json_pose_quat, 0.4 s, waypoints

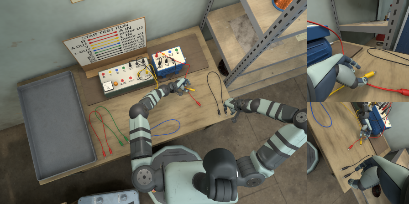R 382 -257 971, -29 -16 -94, 80 49 -33, 17, tips 12 19 104, 13 60 105, 6 36 62, -8 34 55. L 567 -68 855, -24 -67 -70, -94 34 -1, 18, tips 13 -18 104, 13 -61 105, 6 -36 62, -8 -34 55. Base. Camera 142 170 2268, 24 -1 -97, -6 -100 0
{"right": {"position": [0.382, -0.257, 0.971], "rotation": [0.088, -0.482, -0.860, 0.145], "gripper": 0.017, "thumb": [0.012, 0.019, 0.104], "index": [0.013, 0.060, 0.105], "middle": [0.006, 0.036, 0.062], "ring": [-0.008, 0.034, 0.055]}, "left": {"position": [0.567, -0.068, 0.855], "rotation": [0.313, 0.528, -0.757, 0.223], "gripper": 0.018, "thumb": [0.013, -0.018, 0.104], "index": [0.013, -0.061, 0.105], "middle": [0.006, -0.036, 0.062], "ring": [-0.008, -0.034, 0.055]}, "base": [0.000, 0.000, 0.000]}

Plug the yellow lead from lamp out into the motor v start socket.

{"right": {"gripper": 0.016}, "left": {"position": [0.559, -0.085, 0.834], "rotation": [0.314, 0.536, -0.750, 0.227], "gripper": 0.013, "thumb": [0.013, -0.021, 0.104], "index": [0.013, -0.059, 0.105], "middle": [0.006, -0.037, 0.062], "ring": [-0.008, -0.034, 0.056]}}
